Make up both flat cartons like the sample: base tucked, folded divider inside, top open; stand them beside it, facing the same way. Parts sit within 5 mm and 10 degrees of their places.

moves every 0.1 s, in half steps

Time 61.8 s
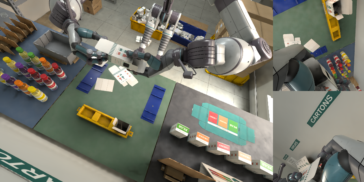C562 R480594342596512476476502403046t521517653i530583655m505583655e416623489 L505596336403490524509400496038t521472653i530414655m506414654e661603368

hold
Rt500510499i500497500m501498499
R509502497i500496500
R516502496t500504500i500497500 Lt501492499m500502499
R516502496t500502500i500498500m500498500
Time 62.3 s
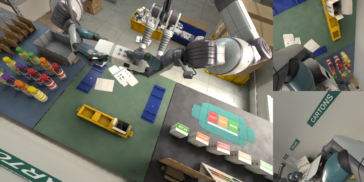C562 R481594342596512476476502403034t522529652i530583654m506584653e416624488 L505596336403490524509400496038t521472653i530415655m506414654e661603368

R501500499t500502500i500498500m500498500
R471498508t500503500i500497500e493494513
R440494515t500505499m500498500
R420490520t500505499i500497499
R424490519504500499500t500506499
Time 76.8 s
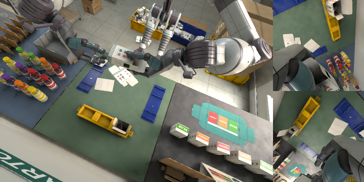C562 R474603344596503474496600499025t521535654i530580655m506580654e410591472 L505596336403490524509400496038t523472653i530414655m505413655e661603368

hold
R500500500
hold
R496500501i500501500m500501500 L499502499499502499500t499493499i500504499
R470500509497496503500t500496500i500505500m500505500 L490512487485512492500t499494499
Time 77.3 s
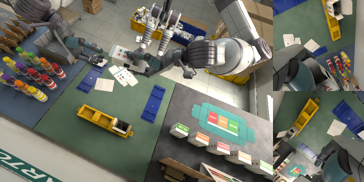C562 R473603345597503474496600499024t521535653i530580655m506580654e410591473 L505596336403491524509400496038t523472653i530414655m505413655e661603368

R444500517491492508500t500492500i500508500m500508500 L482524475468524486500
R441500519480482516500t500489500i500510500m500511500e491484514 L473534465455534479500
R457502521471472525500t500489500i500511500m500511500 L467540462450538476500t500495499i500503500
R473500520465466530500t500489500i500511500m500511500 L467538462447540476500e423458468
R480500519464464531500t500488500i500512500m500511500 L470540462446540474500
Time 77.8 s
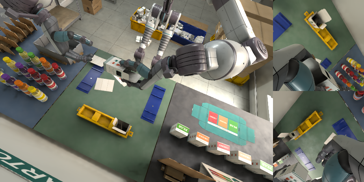C562 R461604350598515490483596478052t521522654i530594655m506594654e408589476 L499606329415521549496405532038t522472653i530414655m505413655e645597361

R482498519464464531500t500488500i500511500m500511500 L469538464446540474500m501501500
R484502521465466530500t500488500i500512500m500511500 L467540465446538474500
R485502519465466530500t501488500i500511500m500511500 L464540468446538474500
R488500519465466530500t501488500i500511500m500512500 L464540468446540474500
R491500520465466530500t500490499i500510499m500510500 L466542469446540474500
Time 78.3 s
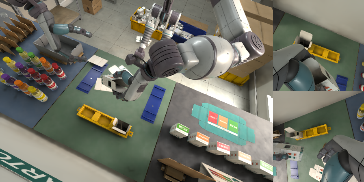C562 R457605356590542512472577442087t521504654i530612655m506612654e407587478 L492618320445563555497432574039t522472653i530414655m506412655e626588356

R489500521464466529500 L466542469444538476500e442466491
R489500521464466529500t500497500e489492527 L464542471444538476500e446468493
R488500522464466531500 L464544468444540476500e446474496
R489500524464466531500 L462546459446540474500
R491502522465466530500 L459548448444540476500
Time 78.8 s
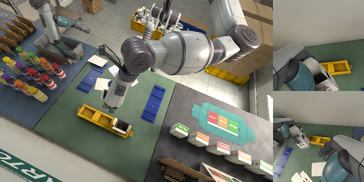C562 R453606362570569518478545414100t521498653i530619654m506618654e404586485 L485630310479593531517472595039t522472653i530414655m506412655e611581355

R491504522465466530500 L455558438446540477500
R489502524464466529500 L457568431450538479500e440506507
R491502525464464529500 L469572447465526486500e455516507
R491504525467466529500 L483570470480512494500e476524506
R494504522470470526500 L495548489492504500500
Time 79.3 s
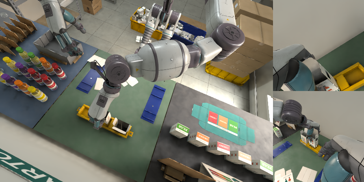C562 R449608368544589511500512401100t521498654i530619654m506618654e402587496 L477646295500600500539500592039t522472653i530414655m506412655e598583356

R495502518475476520500 L500520497
R497500511486486511500
hold
hold
R499502499500500500500
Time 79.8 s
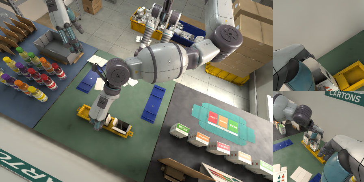C562 R448608370534594504511500401100t521498654i530619654m506618654e401587501 L477649295499600499540502592039t522472653i530414655m506412655e598585356

hold
hold
L501500501496498501500
L501502501494496503500
R500500500 L501504501496496501500
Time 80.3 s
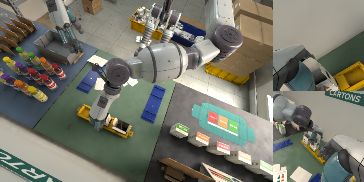C562 R448608370534594504511500401100t521498654i530619654m506618654e401587501 L477649295498600497539504592039t522472653i530414655m506412655e599585356

L501506499
L500516500
L500528500
L500532500
L500524500
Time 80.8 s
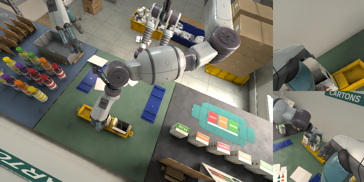C562 R448608370534594504511500401100t521498654i530619654m506618654e401587501 L477654295498600496538504593039t522472653i530414655m506412655e599588357

L500514500
hold
Lm500503499
hold
R501502499500498500500 Lt500497499i500502499m500502499
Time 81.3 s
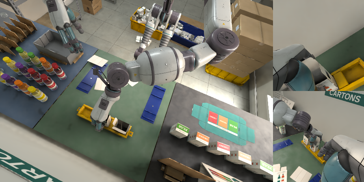C562 R448608370534594504511500401100t521498654i530619654m506618654e401587501 L477655295498600496538505593038t522472653i530414655m506413655e599589357

R513510499497484500500 Lt500499500i500501500m500501500
R525520501494468503500 Lt500501500i500499500m500499500
R538530500491454503500
R545534499490446504500e511524462 Lt500501500i500499500m500498500
R548538499490444504500e513524458 Lt500501500i500499500m500498500
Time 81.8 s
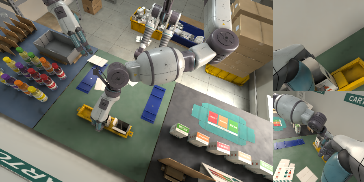C562 R455614370530595508540495408100t521498654i530619654m506618654e403592496 L477656295498600496538504593041t522474653i530413655m506411655e599589357

R550538500490444504500 L500496500t500503500i500497500m500496500
R548536501490442504500 L500478500t500506500i500492500m500493500
R547536500490442504500 L500454500t500508501i500490500m500492500e504474496
R548536501490442504500 L500424500t500506500i500493499e506458495
R550538500490442504500 L503402503t500503500m500498499e506446492
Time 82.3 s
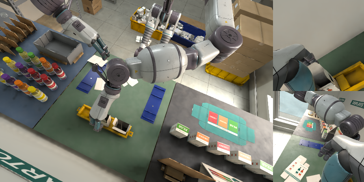C562 R467623371521597512580490441100t521498654i530619654m506618654e408599483 L477647295498600496538505593058t521481653i530403655m506403655e599584356

R551536502490442504500 L508390517e517444492
R549538503490444504500 L519398537e531450492
R548536501490444504500 L533434573e551468493
R548538501491442505500 L549472596504498502500t500497500i499501500m500501500e568488494
R551538502491442505500 L559490574520486509500t500494500i499505500m500505500
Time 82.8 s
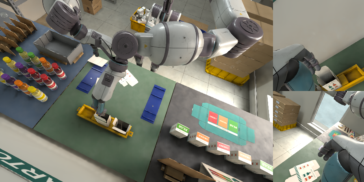C562 R479633372512599511599489489100t521498654i530619654m506618654e416605468 L483627308497600496537505593058t521481653i530403654m506403654e610574354

R550536500490444504500 L563482532536470518500t500491500i500508500m500508500
R548536501490444504500e534508446 L566476506547462521500t500489500i500510500m500510500
R548538501490442507500 L565478505549462523500t500490500i500511500m500511500
R547536503490442507500 L565476505549462523500t500495500i500507500m500506500
R548536504490444504500 L566480506549462523500i500501500m500501500
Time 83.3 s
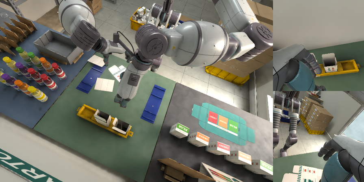C562 R491643372504600505591494540100t521498654i530619654m506618654e425608454 L498621315475593527510475596032t522468653i530416654m506416654e627578355

R542532504491450503500 L566480506547462524500t500502500i500499500m499500500e569516509
R535526502493460504500e519490465 L565480508546462523500t500498500i500503500m500504500
R520516501496476504500e508482479 L565480508546462523500t500496500i500504500
Re500486492 L565478508547462524500
L566480509547462524500i500501500m500501500
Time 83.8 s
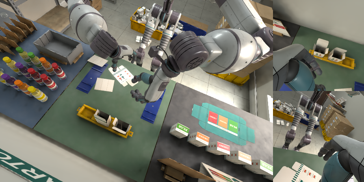C562 R498648372501600500575499566100t521498654i530619654m506618654e430608447 L514615318444568547490438578026t522465653i530419654m506420654e647583359

R499500501 L565482510547462524500t500493498i500504499m500502499
L566482512547464524500t499500500i500499500m500499500
L565482513547464524500t500497499i500502500m500501500
L565482513547462524500t500495499i500503500m500502500
L563482515547462524500t501493498i500505499
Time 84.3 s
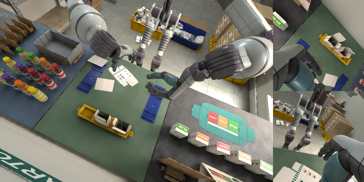C562 R498648373501600501576499565100t521498654i530619654m506618654e430607447 L529608321417534544486410542020t522461652i530421654m506421654e667590368

L565482516547462524500t500503501i500499500m500499500
L560482517546464523500i500497501m500498501e585504552
L555484514542468521500e578496550
L545486513533474518500e562496543
L527494508521484511500
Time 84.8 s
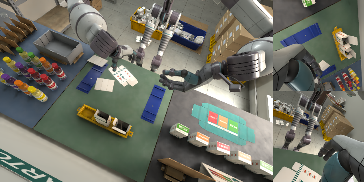C562 R498648373501600501576499565100t521498654i530619654m506618654e430607447 L543602324403503523498400504023t522464653i530420655m506420655e687591380

hold
L499500499501500501500
hold
hold
Re492476500
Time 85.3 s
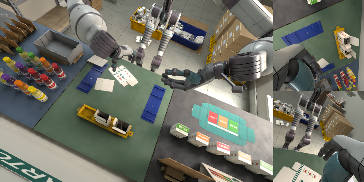C562 R498648373501600501576499565100t521498654i530619654m506618654e430608447 L544602324402500521500400500023t522464653i530420655m506420655e689591382

Re484454498
Re482440498
Re485442495
Re486438494
Re487442495
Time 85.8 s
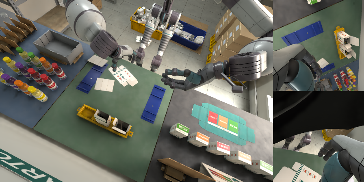C562 R498648373501600501576499565100t521498654i530619654m506618654e426594446 L544602325402500521500400500023t522464653i530420655m506420655e689591382

R500498500e490442495
Re493452496
hold
hold
R500500500
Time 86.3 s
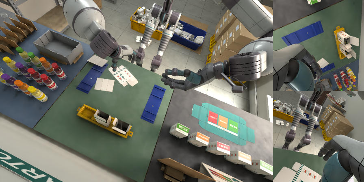C562 R498648373501600501576499565100t521498654i530619654m506618654e424585445 L544602325402500521500400500023t522464653i530420655m506420655e689591382

hold
hold
R501532501
R500566503e504528502
R501586504e507536502
R500578503e507532502
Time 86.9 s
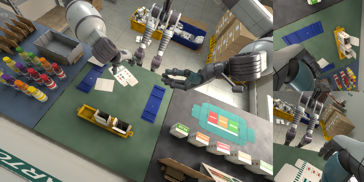C562 R498657373501600501576499565100t521498654i530619654m506618654e425589445 L544602325402500521500400500023t522464653i530420655m506420655e689591382

R500568503500502500500e507532502
R500556503e506526500
R500540500
R500530500
R500516500
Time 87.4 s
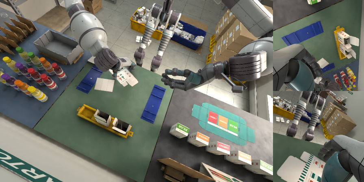C562 R498672374501600501576499565100t521498654i530619654m506618654e427596445 L544602325402500521500400500023t522464653i530420655m506420655e689591382

hold
hold
Ri500497500m500498500
Rt500504499i500493500m500495500
Rt500508499i500490500m500491500
Rt500511500i500489500m500488500
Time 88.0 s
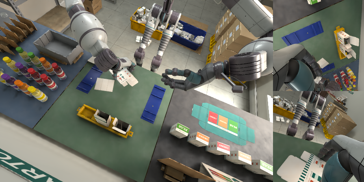C562 R498673374501600501576499565093t521500653i530612654m506615654e427596445 L544602325402500521500400500023t522464653i530420655m506420655e689591382

Rt500512500i500489500m500488500
Rt500513500i500489500m500488500
Rt500513500i500489500m500502500
Rt500502500i500499500m500500501
Rt500505501i500498500m500499500
hold
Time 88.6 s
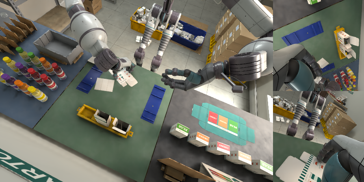C562 R498672373501600501576499564079t521506653i530603654m506607654e427596445 L544602325402500521500400500023t522464653i530420655m506420655e689591382

hold
hold
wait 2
R500494500
R500482500
R499464499
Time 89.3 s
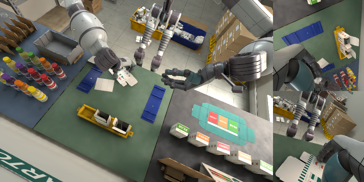C562 R498670373501600501576499564078t521506653i530603654m506607654e427595446 L544602324402500521500400500023t522464653i530420655m506420655e689591382

R500448500 L500498500497500500500
R500426497494500500500e486458505 L496488501484506498500
R499406496486500502500e478444512 L491476503469514496500
R498396486469504508500e468440530 L486464505453518494500
R498402480454506510500e463444543 L483462505446520493500
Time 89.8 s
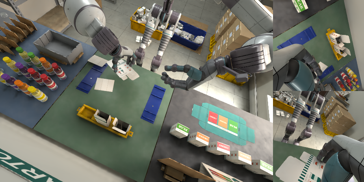C562 R498649370497599485577512562078t521506653i530603654m506607654e422585449 L542597325405509529498403525023t522464653i530420655m506420655e688589380

R496416476444508511500e462450550 L481456507444522493500
R498430474442508511500e465458550 L481458507444522493500
R498442472440506512500 L481458507442522494500
R498444469440506512500 L483458505444522495500
R498448469440506512500 L481456507444524495500
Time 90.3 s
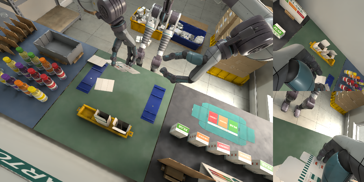C562 R497632362486581443578545544078t521506653i530603654m506607654e413575461 L539588327412530537501424566024t522464653i530420655m506420655e685585377

R498450472440506512500 L483456508444522493500
R497450470440508512500 L481456509444522493500
R498450469440508512500e485506534 L481458509442522494500
R498452466440506512500 L481458509444522495500
R500452465440506512500 L481460509445522494500
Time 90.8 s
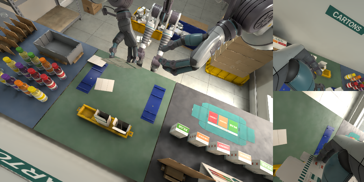C562 R496616351473535410572569505078t521506653i530603654m506607654e409575469 L534577329423556530515470594024t522464653i530420655m506420655e682581375

R497456465440506512500 L478466512445522494500
R495454463440506512500 L471470513445522494500e489490491
R495462469447506511500 L456492517449520496500e483498488
R498470474457506510500 L443514518459518497500
R498484483474504508500 L443534515476510498500
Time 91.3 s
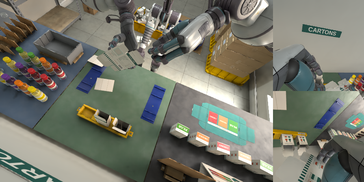C562 R495604344467494406566570472078t521506653i530603654m506607654e410589470 L525574332430570516531509595024t522464653i530420655m506420655e678581372

R499498493 L454540510
R499502499497500500500 L473528506
L490512504
hold
hold
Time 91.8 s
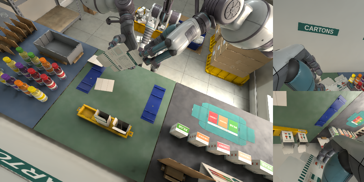C562 R495603343467489406565569469078t521506653i530603654m506607654e411591471 L519579334431571515532512594024t522464653i530420655m506420655e673584370

hold
hold
R499502499
R499502499
R499502499
hold
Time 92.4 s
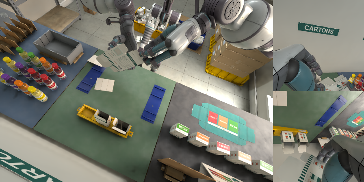C562 R495604343467489406565569469078t521506653i530603654m506607654e411591471 L519580334431571515532512594024t522464653i530420655m506420655e673584370

hold
L476510501499500499500
L455522501
L452528504
L465526503499500499500
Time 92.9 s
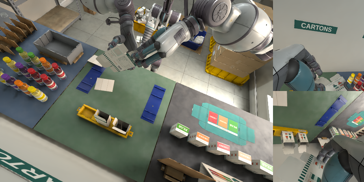C562 R494604343467489406565569469078t521506653i530603654m506607654e411591471 L511584334431571514532512594024t522464653i530420655m506420655e667586367

L484516504
L497506503
hold
hold
Lt500496500i500504500m500504500
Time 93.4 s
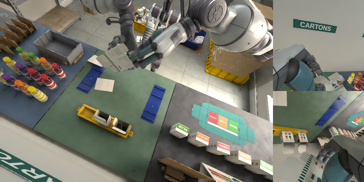C562 R495604343467489406565569469078t521506653i530603654m506607654e411591471 L510585334432572514532512594024t522464653i530420655m506420655e665588367

Lt500495500i500505500m500505500
Lt500495500i500506500m500506500
Lt500496500i500506500m500506500
Lt500496500i500506500m500506500
Lt500496500i500506500m500506500
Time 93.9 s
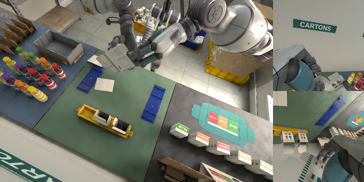C562 R495604343467489406565569469078t521506653i530603654m506607654e411591471 L510585334432572514532512594008t522457653i530429655m506429655e665588367

Lt500496500i500506500m500506500
Lt500496500i500506500m500506500
Lt499496500
Lt499496500
Lt500497499i500504499m500502499
Lt501491497i500507497m500504498
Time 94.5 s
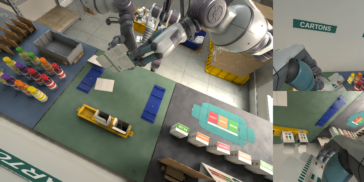C562 R495604343467489406565569469078t521506653i530603654m506607654e411591471 L510585334432572514532512594000t521453654i530435655m506434655e665588367

Lt502485494i499511495m500506496
Lt502484494i499511495
Lt502484494i499512496m500506497
hold
hold
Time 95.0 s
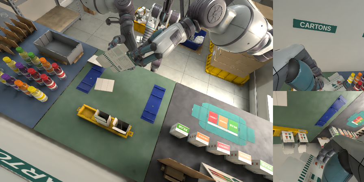C562 R495604343467489406565569469078t521506653i530603654m506607654e411591471 L510585334432572514532512594000t521452653i529437655m505436654e665588367

Rt500504500i500499500m500499500
Rt500501500i500504500m500503500
Rt500497500i500509500m500506500
Rt500495500i500510500m500507500
hold
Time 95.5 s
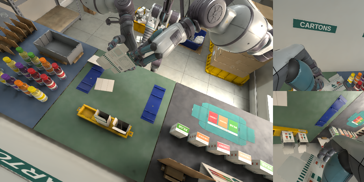C562 R495604343467489406565569469088t521504653i530612655m506613654e411591471 L510585334432572514532512594000t521452653i529437655m505436654e665588367

hold
hold
Ri500501500
R504500507
R508502520
R512504533
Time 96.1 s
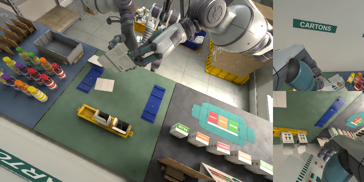C562 R495604344467489406565569469092t521502653i530614655m506614654e410592471 L510585334432572514532512594000t521452653i529437655m505436654e665588367

R513506543
R504514545504504493500t500503500i500496500m500496500e492504521 L501504499513496502500
R485530545511510479500t500506500i500492500m500493500e489506532 L504512496534486504500e499498501
R468540536519516465500t500510500i500489500m500490500 L507518490547480506500
R461542529524522455500t500511500i500495500m500490500 L509520492552478506500
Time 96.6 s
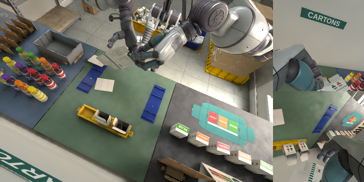C562 R492611356459504409574560469076t521509653i530605654m506606654e408594479 L511587334428565524523490597000t521452653i529437655m505436654e665588366

R461536523526526451500t500504500i500495500m500495500 L509522492555480506500
R463534519526526448500t500503500i500496500m500496500 L509520492554480507500
R466530516526526448500t500499500i500499500m500499500 L510520490552478506500
R467526515524528450500t500502500i500499500 L510522493552478506500e503508503
R467522512524528450500t500500499i500499500m500499500 L510520493554478504500
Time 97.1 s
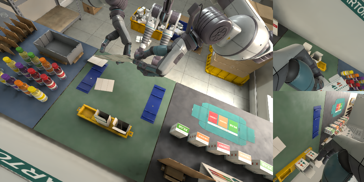C562 R483621362449544426586531460068t521513653i530602654m506602654e406595486 L513592332418545536508447584000t521452653i529437655m505436654e665591367

R469520510524528450500t500500499i500499500 L510522496554480504500
R469518508524530450500t500503500i500497500m500498500 L510522496552480506500
R473516506523530451500t500502500i500499500m500499500 L510524496552480506500
R474512502521530450500m500501500 L509522495554478507500
R475508499521530450500m500501500e495498515 L509522497554478507500
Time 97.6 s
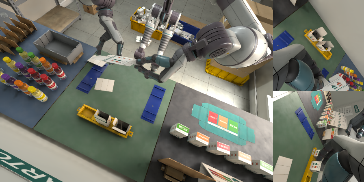C562 R476626364461578451581503441065t522515653i530600655m506601654e405596491 L515597331409521535499414550000t521452653i529437655m505436654e666596369

R475508499523530451500e495496513 L509522497552480506500e508514509
R476504498523530451500 L509520497552480506500
R478502494523530451500 L509520497552480506500
R478500491523532451500 L510524499554480507500
R479496489523532451500 L507516499541484505500
